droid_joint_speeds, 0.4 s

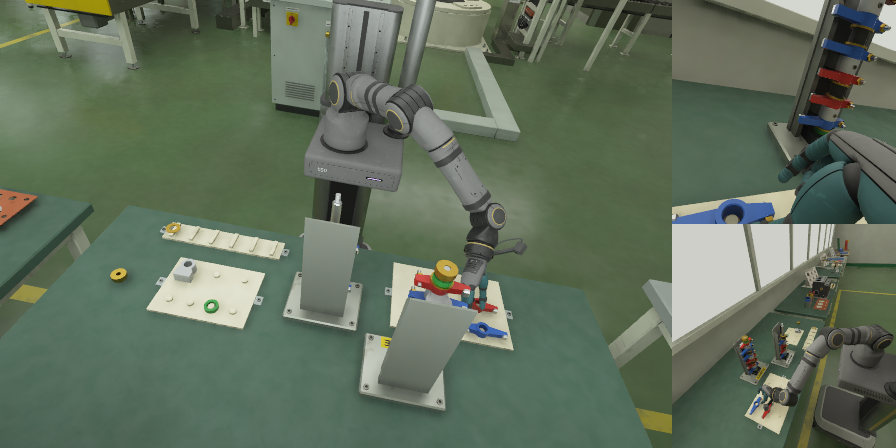R joints -34 70 28 69 78 -60 -20, 537 389 61, 43 32 -84, 75 -65 14, 27, tips 13 12 105, 13 66 105, 5 37 62. Torso joints 536. Base. Camera 1080 92 721, -75 -6 -66, -17 98 10

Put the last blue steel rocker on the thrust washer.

[-0.02, 0.06, 0.00, -0.09, 0.01, 0.00, -0.04, 0.67, 0.000, 0.000, 0.000, 0.000, 0.000, 0.000, 0.000, 0.000, 0.000, 0.000, 0.000, 0.000, 0.000]
